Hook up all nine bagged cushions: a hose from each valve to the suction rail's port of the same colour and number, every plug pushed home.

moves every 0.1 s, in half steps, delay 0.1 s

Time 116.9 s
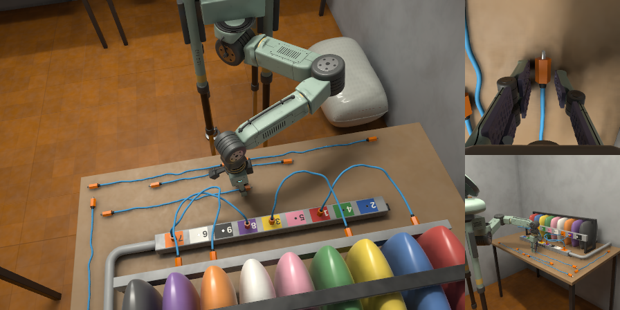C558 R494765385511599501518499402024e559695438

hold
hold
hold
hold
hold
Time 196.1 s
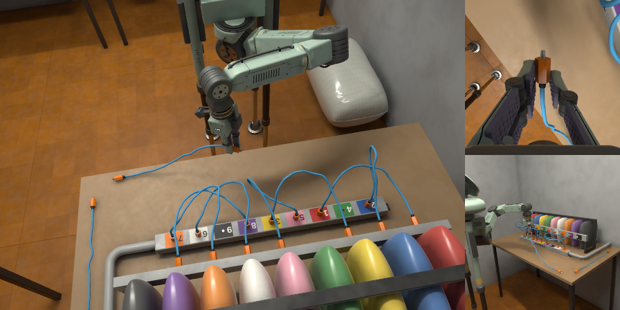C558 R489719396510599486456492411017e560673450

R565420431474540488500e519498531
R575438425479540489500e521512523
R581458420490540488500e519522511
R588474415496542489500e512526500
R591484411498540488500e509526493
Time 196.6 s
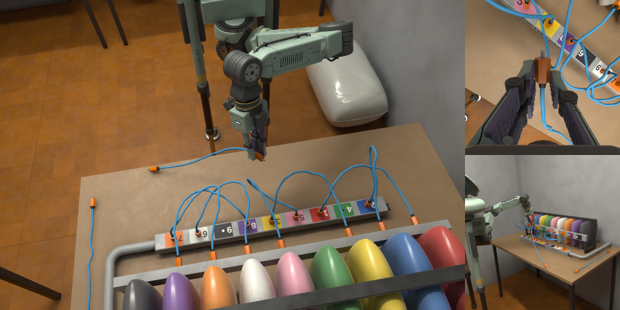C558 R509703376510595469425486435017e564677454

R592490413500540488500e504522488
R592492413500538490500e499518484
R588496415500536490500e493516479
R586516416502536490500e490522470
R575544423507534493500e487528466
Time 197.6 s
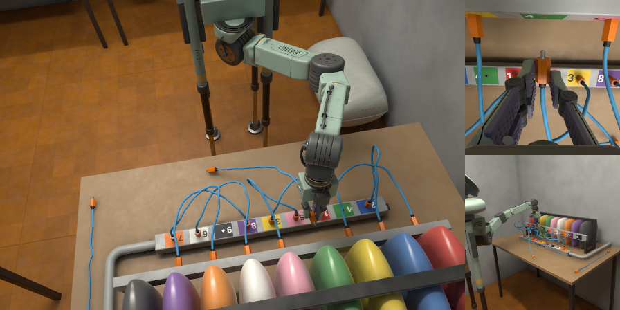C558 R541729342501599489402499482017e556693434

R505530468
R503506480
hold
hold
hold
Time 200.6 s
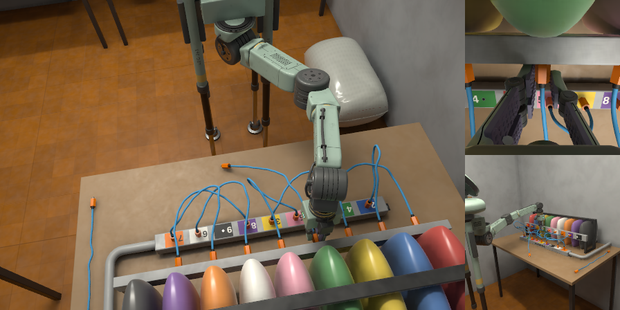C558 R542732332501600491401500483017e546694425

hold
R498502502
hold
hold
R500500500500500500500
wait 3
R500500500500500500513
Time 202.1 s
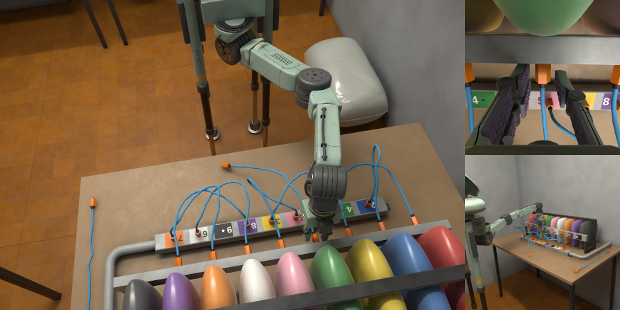C558 R542733332501599490401500483030e547695426

R497442508496504499500
R496410512484516496500
R497394518471530493500e548460556
R489394529463540488500e563466575
R473406542464548486500e565476579
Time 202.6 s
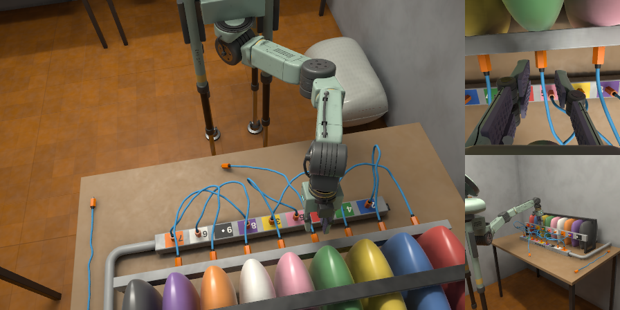C558 R541713335503597475400502499030e555686436

R450440563480554485500
R431470580495558483500
R419490589503562482500e526502539
R417500592505566481500e521502532
R417502594507568481500e516502525
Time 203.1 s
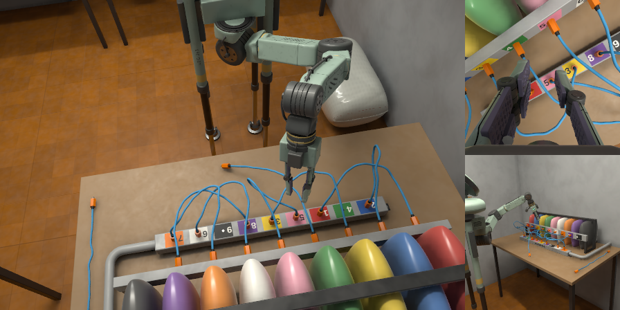C558 R525701354500592461414520547030e565685450

R416502594507570481500e511502518
R419502593507570481500e507504509
R419504591507570479500e502502500
R419510589507568479500e500492502
R419522591507570481500e496478510
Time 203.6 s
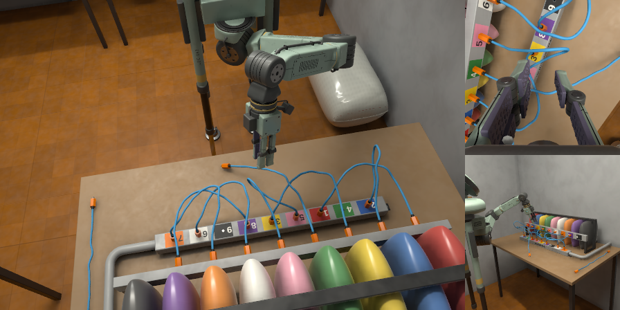C558 R503701379496594467464530588030e567684453

R426544584515570484500e495496495
R433568577526570488500e490522470
R446590562537566494500e489524466
R457604552543564497500e487528464
R470612538533562499500e492554462
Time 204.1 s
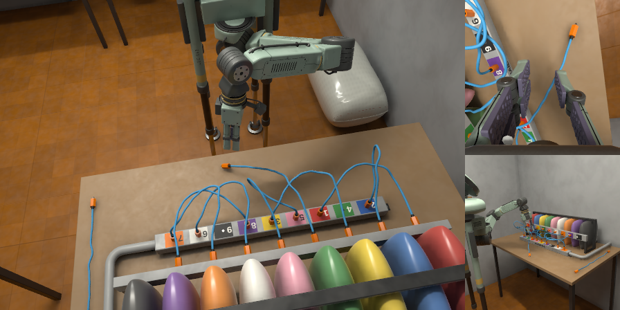C558 R487718399492599490526512596030e565687448

R476618527520560501500e497576465
R485618516510550502500e501576478
R492614511504542501500
R497592506500526500500
R500562500
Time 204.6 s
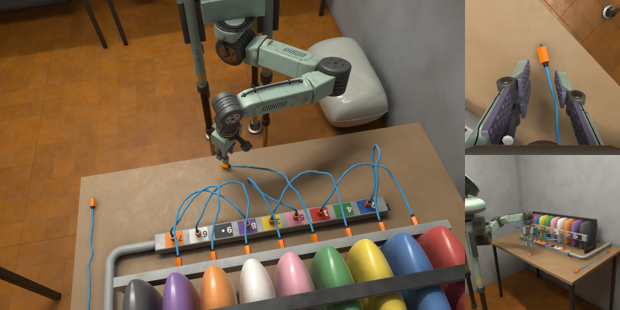C558 R482746404492599507565499576030e564703442

R500532500
hold
hold
hold
hold
hold
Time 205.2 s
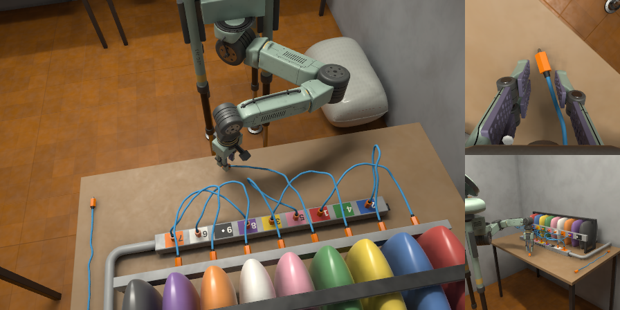C558 R482755405493599507568500573030e565708443

R502498498
hold
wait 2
R500498502493494491500
R499498504487486480500
R497496504481478469500e474436474
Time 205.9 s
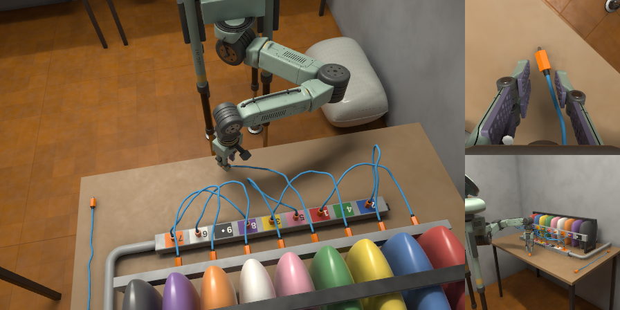C558 R482754405497600504566499576030e564705441

R497494504476472462500
R499494506474470460500
R499492506474470460500
R499494504479476466500
R497494504485484477500
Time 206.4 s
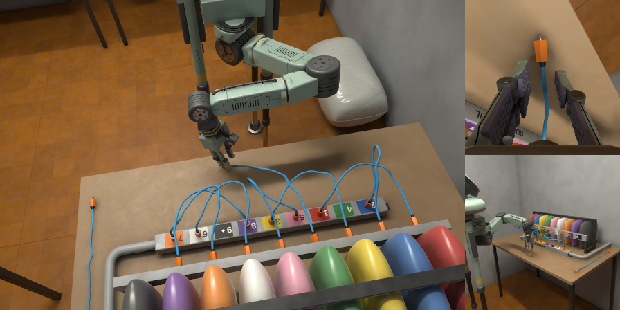C558 R482753406529595487546498589030e552689432

R500498502492492489500
hold
hold
hold
R500514500505500509500
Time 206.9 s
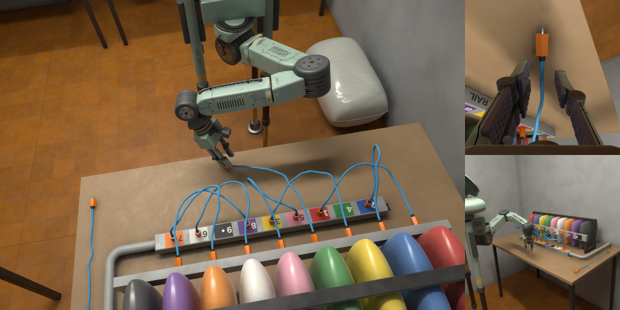C558 R482752406540590483539500592030e546685428

R502530500507498517500
R502544500507498517500e532536515
R500548500506500513500e521532509
R500540500
R500526500
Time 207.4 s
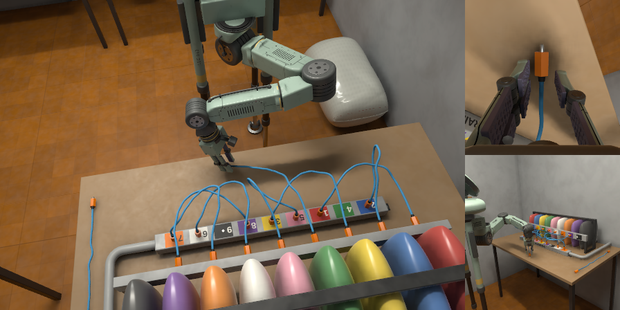C558 R482762406529595488538500592030e552693431

R500512500
hold
hold
R500500500500500500470
hold
hold
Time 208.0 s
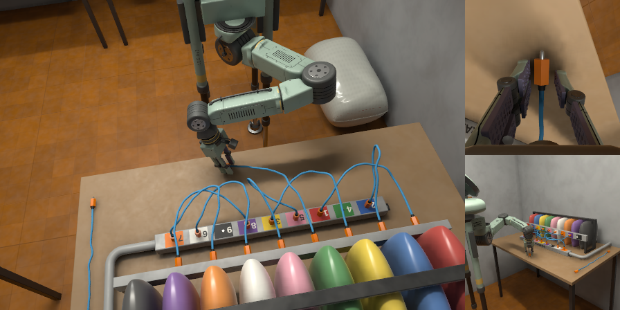C558 R482764406529595488538500592024e552694430

hold
hold
hold
hold
hold
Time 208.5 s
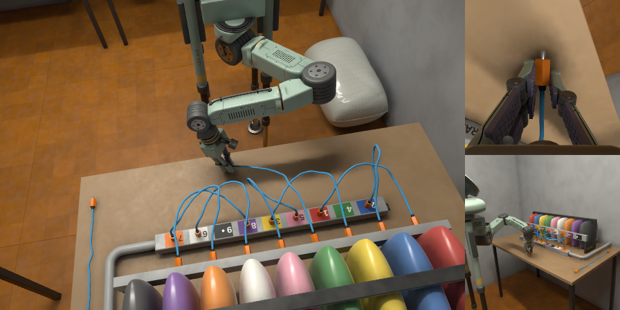C558 R482764406529595488538500592014e552694430

hold
hold
R504470501
R512442498496502499500
R545430487486514496500
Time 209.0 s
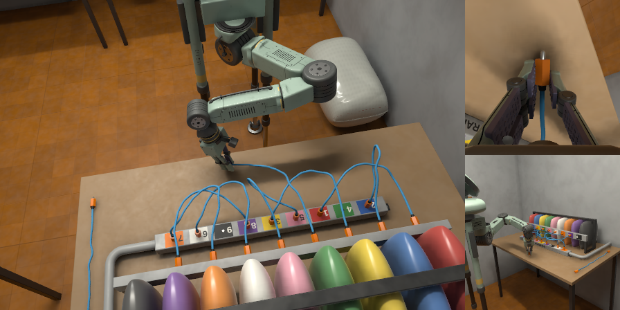C558 R483758406529595487539501592014e553691432

R577434476479524491500e556460580
R599456463474528486500e568472598
R607480452472530484500e569494604
R609490440470530483500e562506607
R608490432471530481500e552510605
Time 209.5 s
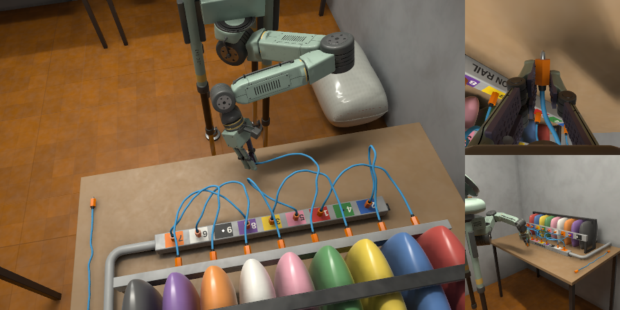C558 R505748397533586461559513580014e567686452

R611492436471528479500e546516608
R616498445469528479500e542524620
R622502458467528477500e536528631
R624504473466530472500
R625504487464530470500
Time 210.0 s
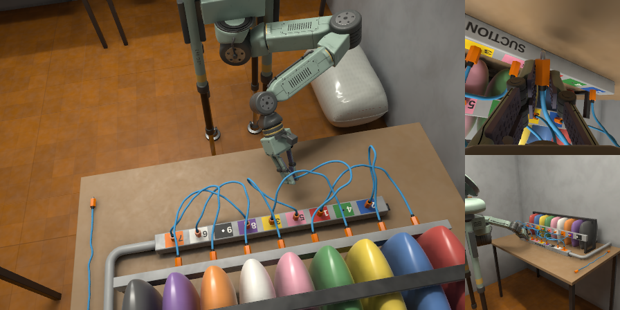C558 R539747382534562429582517554014e580692490

R622502499463528468500
R615500492461528466500
R600500471463526466500
R575508435472518471500
R549514406483510481500
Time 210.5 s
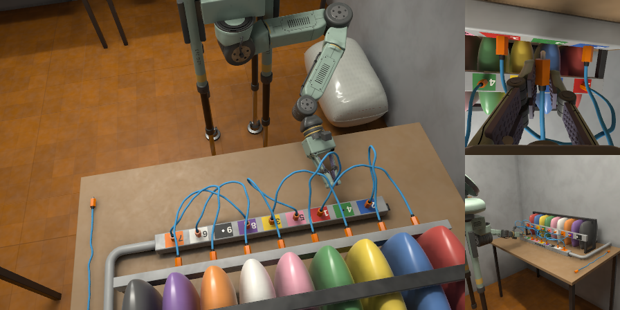C558 R567747375528527408595504530014e580713515

R527514415491504491500
R512510447496502497500
R504504476
hold
R498500498
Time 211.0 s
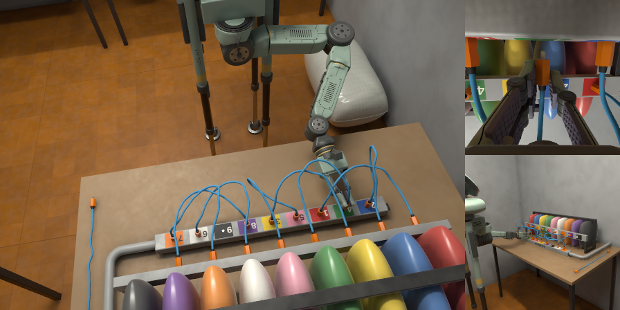C558 R571749363527522406596501528014e581719505

hold
hold
hold
R500504500
R500508500
R498512500
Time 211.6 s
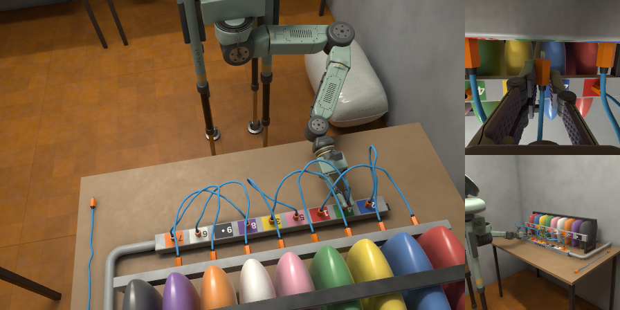C558 R571749362527522406596502528014e581719504

R498512500
R500512498
R500512500
R500512500
R500516500
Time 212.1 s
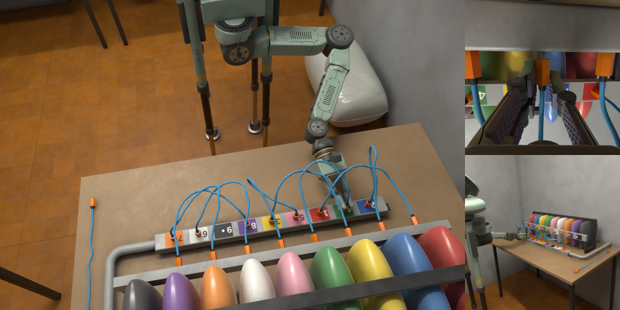C558 R571752362527522406596501528014e581721504

R500516500
R500520500
R500522500
R500526500
R500528498
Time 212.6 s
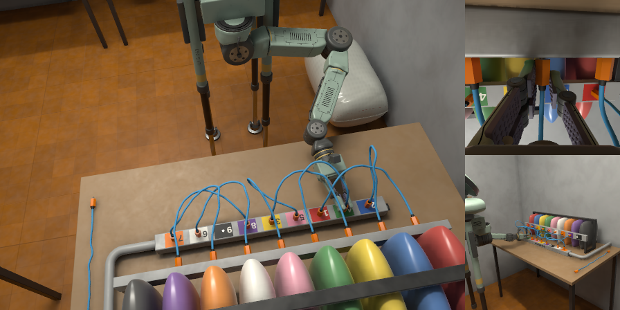C558 R571754362527520406596501528014e581725505

hold
R500518500
R500514500
R500508500
R500504500
R500498500
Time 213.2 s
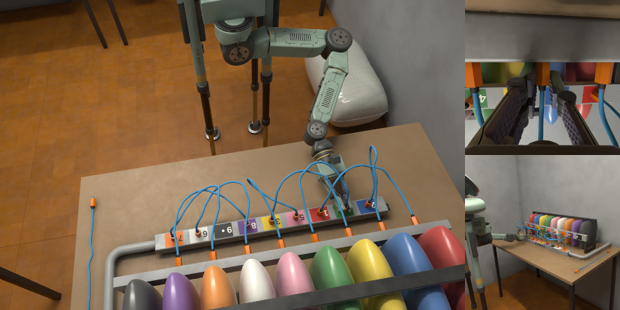C558 R571754362527521406596502528014e581724504

R500496500
hold
hold
hold
R500500500
hold
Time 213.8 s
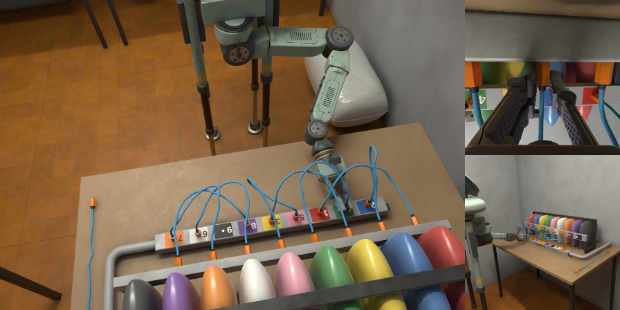C558 R571754362527522406596502528014e581723504

hold
hold
R500500500500500500515
hold
hold
hold
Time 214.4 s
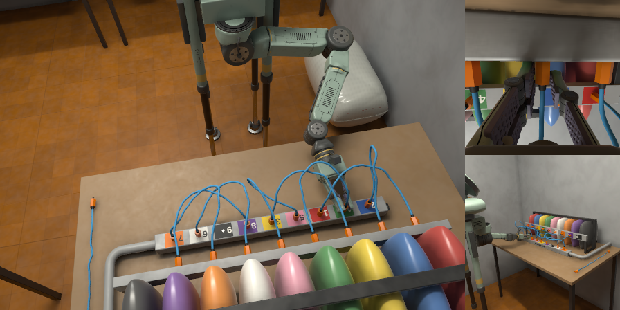C558 R571754362527522406596502528022e581723504

hold
hold
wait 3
R492490525
R483478554
R477468585
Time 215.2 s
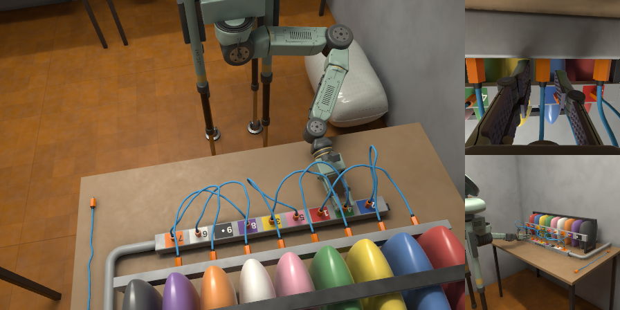C558 R570753366527522406596502528029e581722506

R471466595
R458468574510500504500
R441472541521500505500
R417478501529500507500
R397484474533500507500
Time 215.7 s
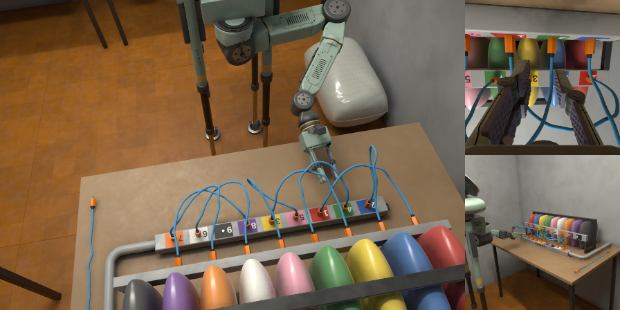C558 R558745383527532409596501528029e579706520

R383482470535500508500e493386363
R382480478535500508500e489428377
R379480485535502509500e490472383
R378486493535502509500e484486380
R379494510533502507500e482504382
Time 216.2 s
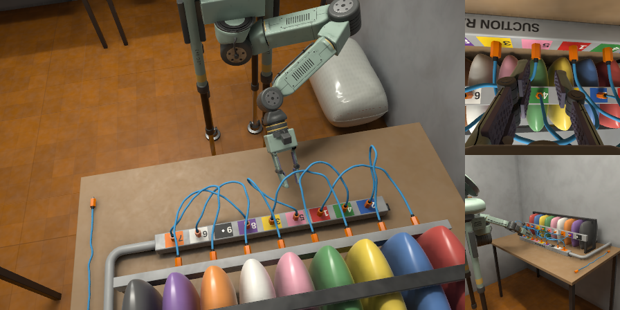C558 R528740377523560423596500528029e578684489

R381498524533500507500e471496386
R382504530535500509500e458480390
R382506528535502509500e451494387
R380506514535502509500e442518376
R379506499535502509500
